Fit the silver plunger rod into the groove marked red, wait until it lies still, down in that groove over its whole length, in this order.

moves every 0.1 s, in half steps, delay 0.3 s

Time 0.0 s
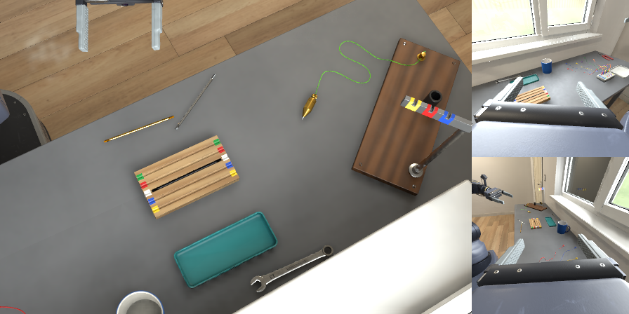C571 R355703276596525516519486403110e264658330 L462718372503526403401512500110e389691457

hold
L502502499501496502500
L509508499502490503500
L517514497503482505500
R497500499 L522518494505474509500
L525522494505470511500
L527524495506468513500
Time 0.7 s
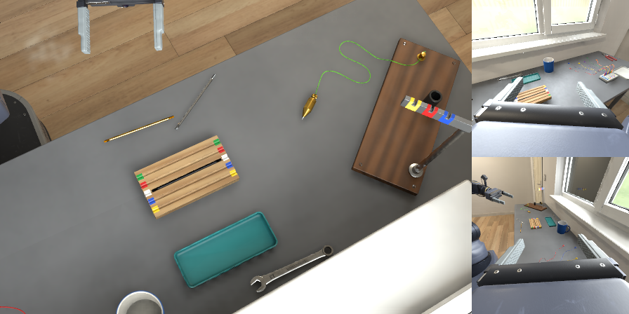C571 R355703277596525516519486403110e264658330 L464719371507527404401510496110e388690457

L530526496506466513500
L530526496506464513500
L527526498506464513500
L526528501507464515500
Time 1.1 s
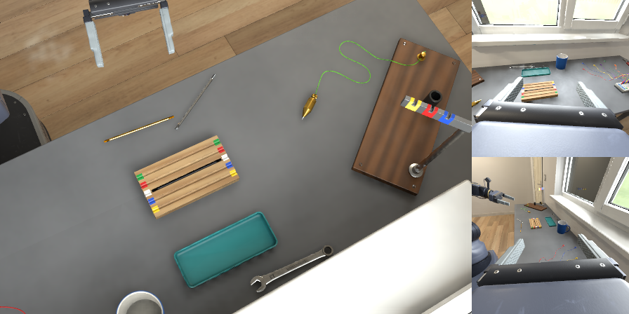C571 R355703276596525516519486403110e264658330 L470724370526532409404502473110e385686454

L526528501507464515500
L525528499506464513500
L523526500504464514500
L523528500504464514500
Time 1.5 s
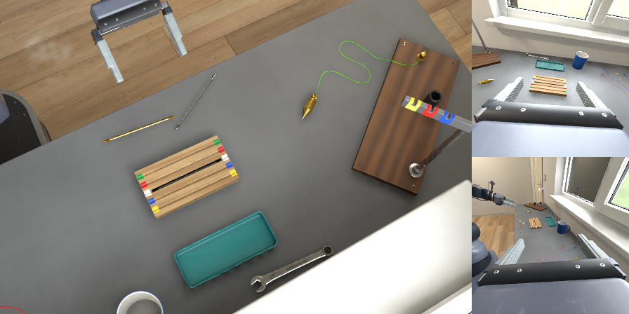C571 R355703276596525516519486403110e264658330 L476731370545540420415494448110e383679448

L522528501504466514500
L520528502502464515500
L521526504501464513500
L519528505503464512500
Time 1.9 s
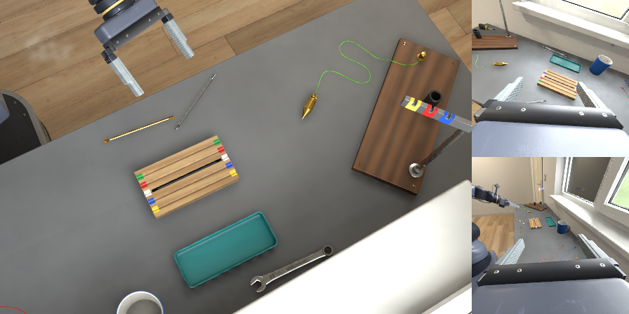C571 R355703276596525516519486403110e264658330 L481737369560548436432488427110e385673441

L518528503503464512500
L515528502501464513479
L515526505501464513500
L515526505502464511460
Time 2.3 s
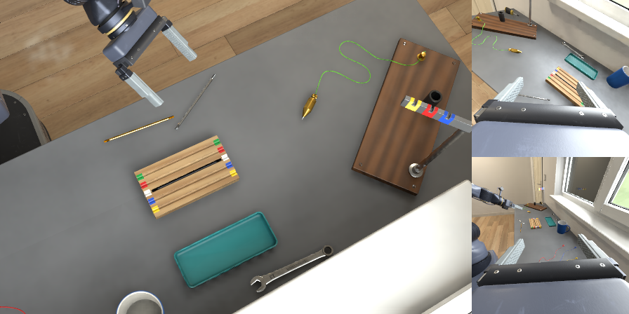C571 R355703276596525516519486403110e264658330 L486743370570556455456483412110e390668434

L515528505502464511460e535476434
L513528506500464512460
L510528508502464511460
L509528506502464511460
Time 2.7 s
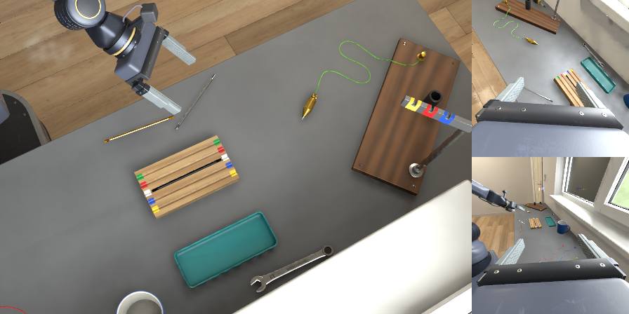C571 R355703276596525516519486403110e264658330 L489749371574563475483481403100e397663423

L509526506502464511462
L509526506502462511500
L507528508503464510500
L505528509502464508500
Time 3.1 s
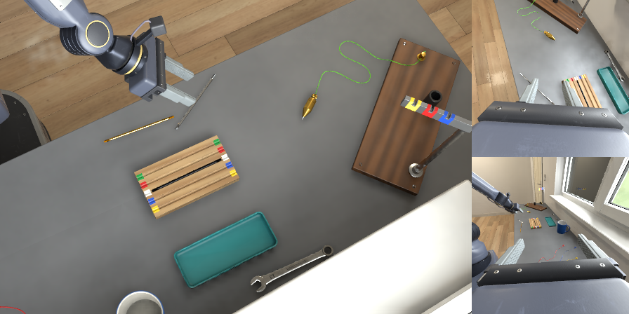C571 R355703276596525516519486403110e264658330 L492756372572569496512482402043e404659407

L503526510502462508500
L502526511503462510500
L502526511503464510500
L501526509502464508500
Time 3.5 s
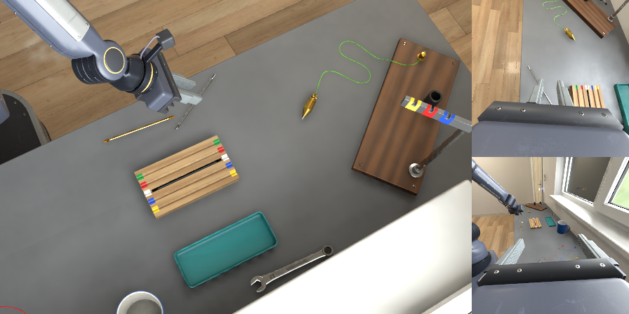C571 R355703276596525516519486403110e264658330 L494762374566574517540485409026e410658389

L499526510505462509500
L499526510505462509500
L498524508505466509500
L496522509504470507500
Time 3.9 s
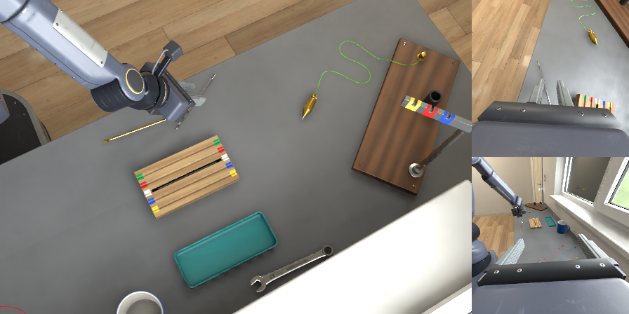C571 R355703276596525516519486403110e264658330 L494768376553577535564491424026e416662374

L495516508501476506500
L497512507501482506500
L498506504502488503500
L498502501
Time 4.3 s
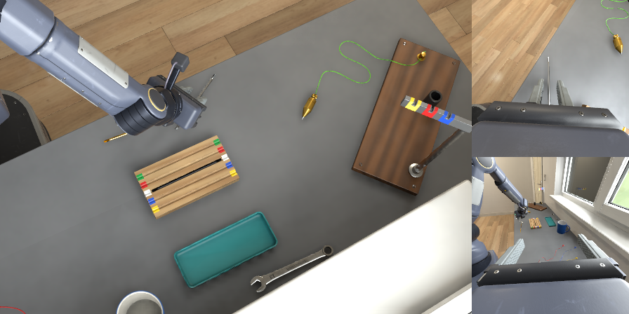C571 R355703276596525516519486403110e264658330 L494773377538578550581498442026e422668364

hold
hold
hold
hold
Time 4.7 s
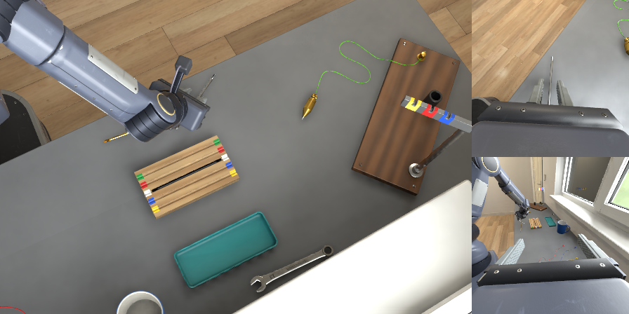C571 R355703276596525516519486403110e264658330 L494775378532578553585500448026e425670362

hold
L498496504
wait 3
L498500501
L501504502
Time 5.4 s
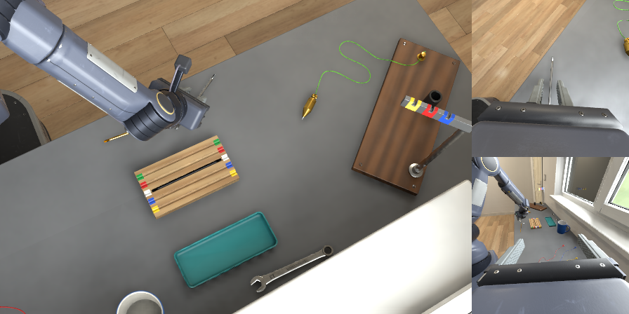C571 R355703276596525516520486403110e264658330 L494775378532578553585500448026e425670362

L501508502
L501508502
L501508502
L502508503
L502508503
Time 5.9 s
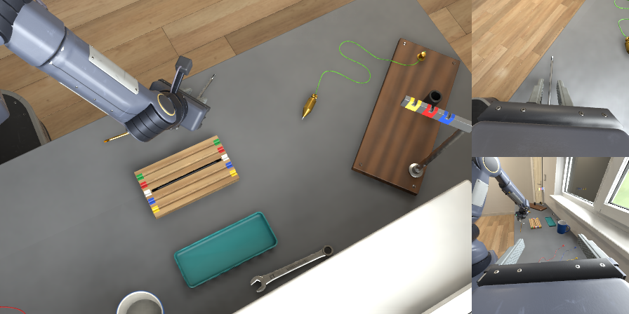C571 R355703276596525516519486403110e264658330 L494776378532578553585500448026e425671361

L501506502
L498506501
L498504501
L498504501
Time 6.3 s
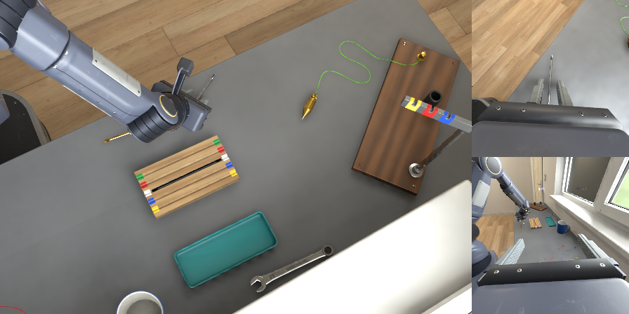C571 R355703276596525516519486403110e264658330 L495778379532578553585500448026e426672360

L498504501
L498498501
hold
hold
hold
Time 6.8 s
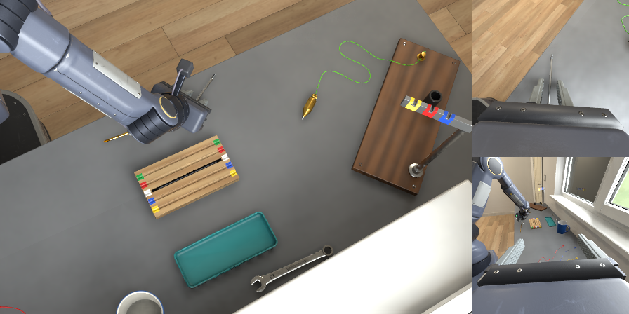C571 R355703276596525516519486403110e264658330 L495779378533578553585500448026e427673360

hold
hold
L500498500500500500474
hold
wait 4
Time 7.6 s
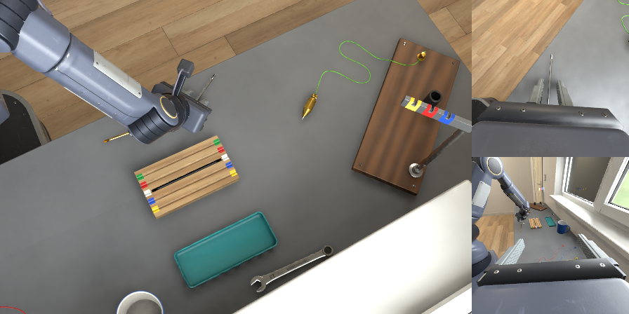C571 R355703276596525516519486403110e264658330 L495779378532578553585500448021e427673360

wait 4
L497480499
L496462493499502498500
L496452479499508498500
L493448462500514500500
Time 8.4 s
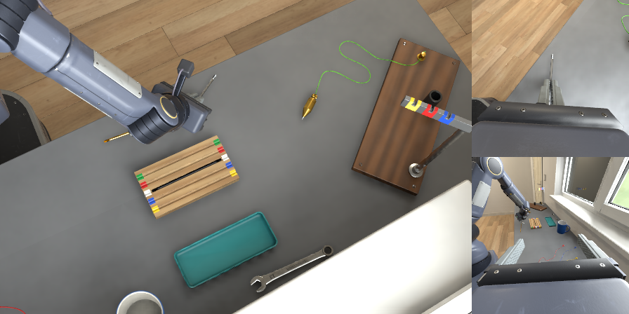C571 R355703276596525516520486403110e264658330 L495779378532578553585500448004e427673360

L491452442500522500500
L491462431500530500500
L491478428500532500500
L492488425500534500500
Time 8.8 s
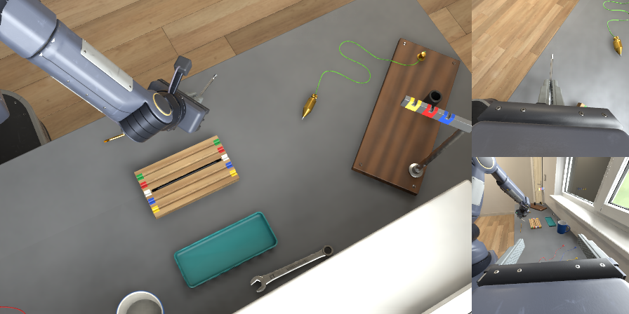C571 R355703276596525516520486403110e264658330 L494769373536579551582500443004e422667365

L490498426500534500500
L489506427500534500500
L490518434500530500500
L490528445499524498500
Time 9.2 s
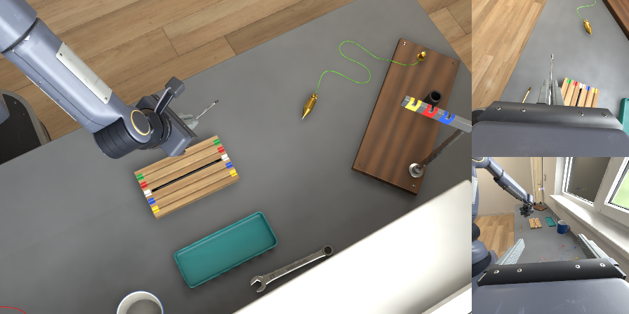C571 R355703276596525516520486403110e264658330 L492764358546579541566500425004e417664366

L493532462499516498500
L496528482
L499518494
hold
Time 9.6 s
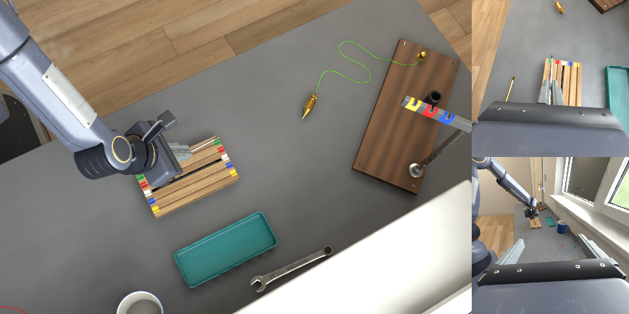C571 R355703276596525516519486403110e264658330 L490768343555578530548500412004e417666361

hold
hold
L498500501
L496500500
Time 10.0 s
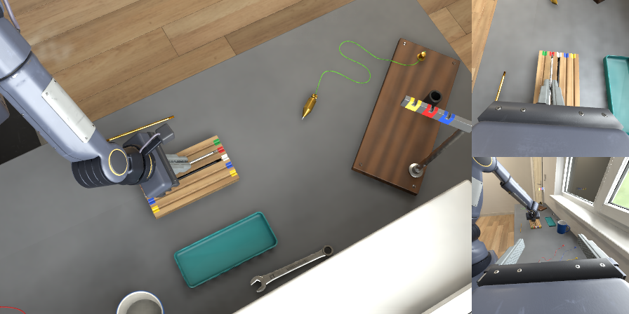C571 R355703276596525516519486403110e264658330 L490772340556578528546500411004e417667358

L495502499
L495502499499500503500
L496502500
L498502501
L498504501
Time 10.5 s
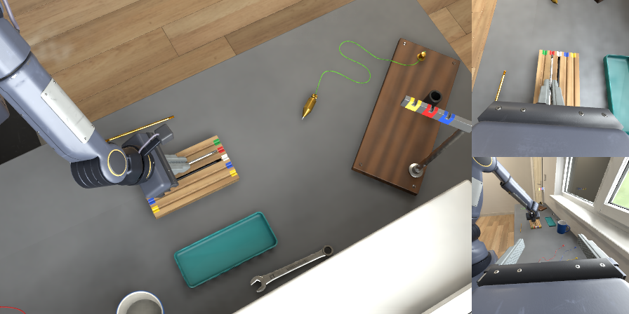C571 R355703276596525516519486403110e264658330 L489772340556578528546500411004e417668357

L499504503
L499502503
L499502503
L500504500
